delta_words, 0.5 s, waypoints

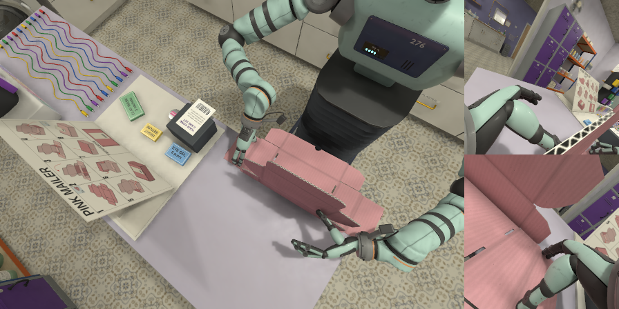R -14 728 261, 2 100 -6, -58 -4 -82, 81, tips 12 -11 103, 18 89 104, 3 91 105. L 137 628 16, -71 23 67, 68 -5 73, 81, tips 14 9 104, 18 -89 104, 3 -90 105. Base. Camera 1591, -8 94 33, 100 9 0

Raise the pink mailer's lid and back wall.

R right 1 down 8 tipaway 1 tipright 1t502500500i500500500m500498501 L right 32 down 33 away 51 tipnear 7 cw 4 tipright 7t499504499i500500500m500499500 B500500500
